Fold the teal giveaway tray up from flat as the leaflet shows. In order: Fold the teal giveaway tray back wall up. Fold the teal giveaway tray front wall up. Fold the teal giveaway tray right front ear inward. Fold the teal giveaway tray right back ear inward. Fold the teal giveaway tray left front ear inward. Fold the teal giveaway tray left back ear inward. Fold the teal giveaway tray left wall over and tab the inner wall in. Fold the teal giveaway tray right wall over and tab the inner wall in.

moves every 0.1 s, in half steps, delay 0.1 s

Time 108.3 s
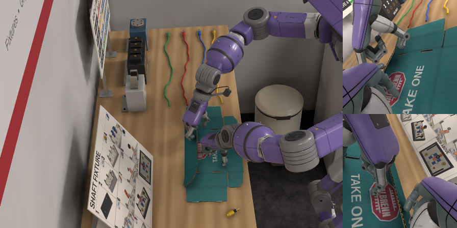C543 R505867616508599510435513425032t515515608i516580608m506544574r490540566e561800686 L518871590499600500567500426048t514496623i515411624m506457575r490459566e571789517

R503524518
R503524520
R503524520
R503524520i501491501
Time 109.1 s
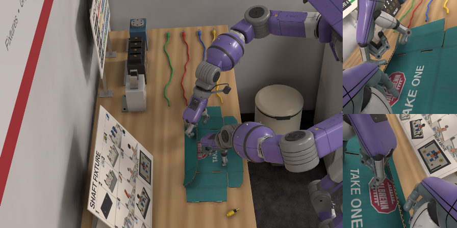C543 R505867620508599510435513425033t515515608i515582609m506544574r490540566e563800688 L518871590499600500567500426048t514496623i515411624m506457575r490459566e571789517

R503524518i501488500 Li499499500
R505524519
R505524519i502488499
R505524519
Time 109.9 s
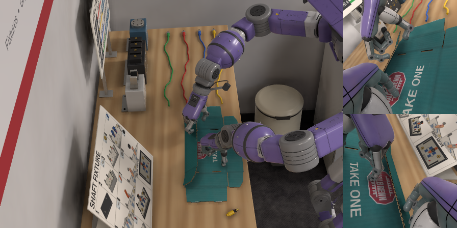C543 R505867624508599510435513425032t515515608i515580609m506544574r490540566e564801691 L517871590500600500567500426048t514496623i515410624m506457575r490459566e571789517

R505522517
R492512513
R480500511
R471492507
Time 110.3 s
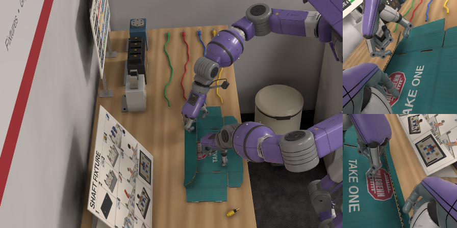C543 R504867626509599510435514425030t515515608i516576609m506544574r490540566e564801692 L517871590500600500567500426048t514496623i515410624m506457575r490459566e571789517

R468488503i500497500
R464486502i500501500
R462482502i499503500
R464470500i499505500e489480480
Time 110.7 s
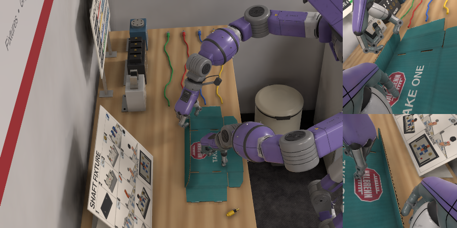C543 R497863627510599512435516425027t515515608i517571608m506544574r490540566e562800688 L517871590499600500567500426048t514496623i515411624m506457575r490459566e571789517

R470462501i499505500
R480474501i499505500
Ri499504500
hold
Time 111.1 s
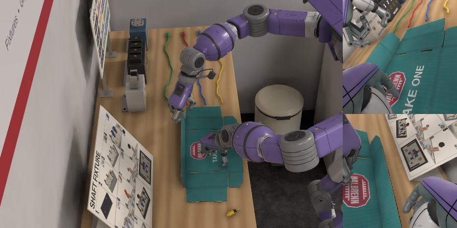C543 R493856627510599512435516425031t515515608i516577609m506544574r490540566e560796685 L517871590499600500567500426048t514496623i515411624m506457575r490459566e571789517

hold
hold
L497526494t500489502i499497502
L497512494t501490502
L497496494
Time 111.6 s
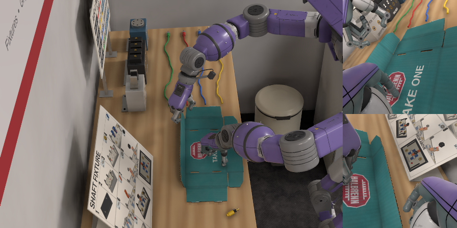C543 R493856627510599512435516425031t515515608i516579609m506544574r490540566e560796685 L518871590500600500567500426048t514496623i515410624m506457575r490459566e571789517

L495486497i500497500
L498484500t500501500i501500500
Lt500508500i501501500
Lt500510499
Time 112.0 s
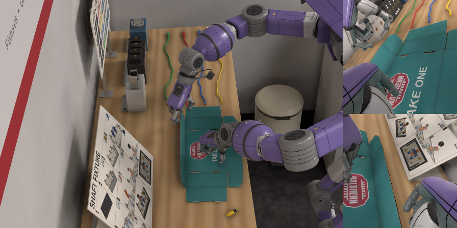C543 R492856627510599512435516425031t515515608i516579609m506544574r490540566e560796685 L517869589500600500568500426041t515488625i515407626m506457575r490459566e571787516

hold
hold
hold
hold
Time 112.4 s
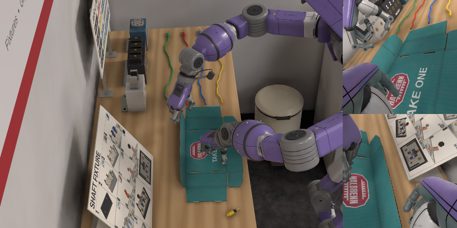C543 R492856627510599512435516425031t515515608i516579609m506544574r490540566e560796685 L517868589499600500568500426050t515497624i515408626m506457575r490459566e571787516

L500504500
hold
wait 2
R499502496 L502502498
R500502490 L503502491 B501500497
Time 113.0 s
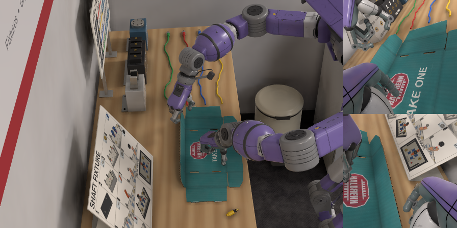C543 R492856627510599512435516425031t515515608i516579609m506544574r490540566e560796685 L517869589500600500568500426050t515498624i515408626m506457575r490459566e571787516

R501502484500498500500 L506502485500498500500 B501500493
R501502478500496500500 L507502481500494500500 B502499490
R502502471500494500500 L508502474500494500500 B502499487
R501502465500494500500 L509502470500494498500 B503499484
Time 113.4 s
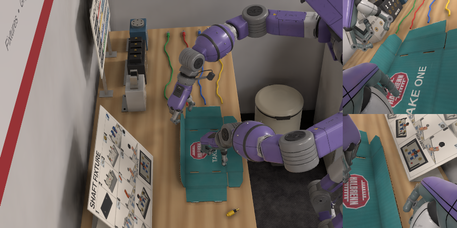C543 R492857626510599512435516425031t515515608i516579609m506544574r490540566e560796684 L517869589499600500568500427050t515498624i515408626m506457575r490459566e571787515

R501502457500492500500 L511502466500492498500 B503499482
R503500453500492500500 L512502462500492500500 B504498481
R505502453500492500500 L516502459500492500500e529508463 B504498479
R503502453500492500500 L516502459500492500500 B504499478
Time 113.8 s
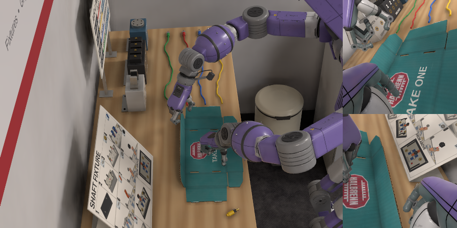C543 R492857626510599512435516425031t515515608i516579609m506544574r490540566e561797683 L517869589500600500568500427050t515498624i515408626m506457575r490459566e569787514

R502502451500492500500 L513502457500492500500 B504499479
R504502449500492500500 L513502457500492498500 B504498479
R505500453500492500500 L514500461500492500500 B503498479
R504500461500492500500 L513500466500492500500 B503499481
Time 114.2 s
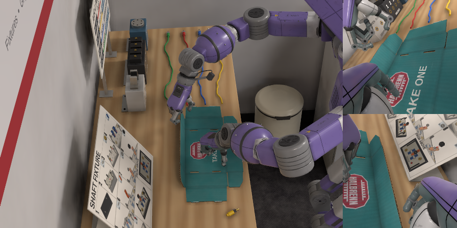C543 R492857626510599512435516425031t515515608i516579609m506544574r490540566e561797682 L517869589500600500568500426050t515498624i515408626m506457575r490459566e566788512

R502500461500492500500e492496473 L511500468500492500500 B503499483
R500500464500494500500e492494477 L509502470500494500500 B503499486
R500500474500496500500 L506502477500496500500 B502499488
R501500482 L506500485 B502499491
